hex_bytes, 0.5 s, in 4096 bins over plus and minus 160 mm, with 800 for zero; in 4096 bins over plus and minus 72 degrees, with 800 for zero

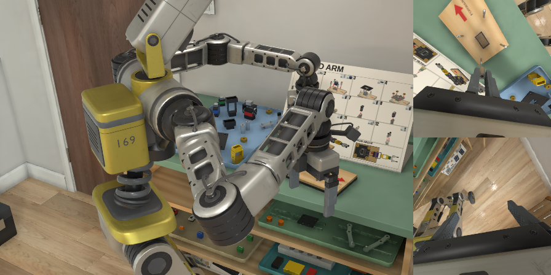R 182 627 911, 0 100 0, 44 0 -90, 110. L 264 744 1444, 0 100 0, -100 0 5, 13. Base. Camera 876, -3 46 89, 100 6 0

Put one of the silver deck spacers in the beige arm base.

80080080080080080000080B7DC91A7FC8017EFFFB800800800
